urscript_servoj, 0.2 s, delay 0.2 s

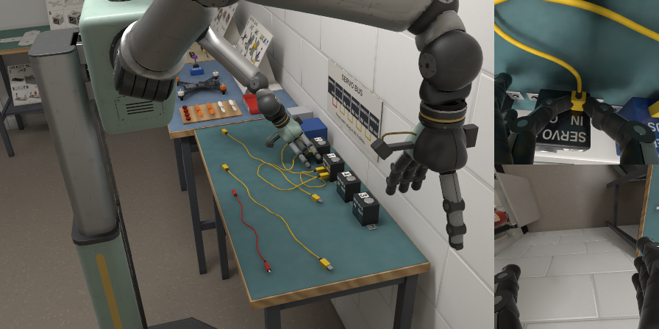R joints -20 132 -5 82 -65 43 8, 458 -613 433, 0 0 -100, 0 100 0, 126, tips 0 -75 145, 23 74 147, 0 74 147, -23 74 147. L joints 60 56 -104 93 -18 -32 19, 582 315 33, 54 -2 -84, 0 100 -2, 9, tips 0 16 144, 23 -78 145, 0 -11 146, -23 -78 145. Torso joints 870. Base. Camera 72 -1166 888, 17 85 -50, 97 -23 -6
servoj([-0.3512, 2.3062, -0.0817, 1.4379, -1.1298, 0.7451, 0.1479]) # right
rq_move(0) # right
set_thumb([0.000, -0.075, 0.145]) # right
set_index([0.023, 0.074, 0.147]) # right
set_middle([0.000, 0.074, 0.147]) # right
set_ring([-0.023, 0.074, 0.147]) # right
servoj([1.0419, 0.9689, -1.8068, 1.6283, -0.3151, -0.5641, 0.3249]) # left
rq_move(238) # left
set_thumb([0.000, 0.016, 0.144]) # left
set_index([0.023, -0.078, 0.145]) # left
set_middle([0.000, -0.011, 0.146]) # left
set_ring([-0.023, -0.078, 0.145]) # left
set_torso([0.870])
set_base([0.000, 0.000, 0.0000])

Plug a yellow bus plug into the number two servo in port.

servoj([-0.3547, 2.3071, -0.0801, 1.4359, -1.1290, 0.7461, 0.1484]) # right
servoj([1.0412, 0.9657, -1.8050, 1.6222, -0.3212, -0.5601, 0.3266]) # left
rq_move(234) # left
set_thumb([0.000, 0.017, 0.144]) # left
set_middle([0.000, -0.012, 0.146]) # left
set_ring([-0.023, -0.078, 0.146]) # left
set_base([0.000, 0.000, 0.0005])
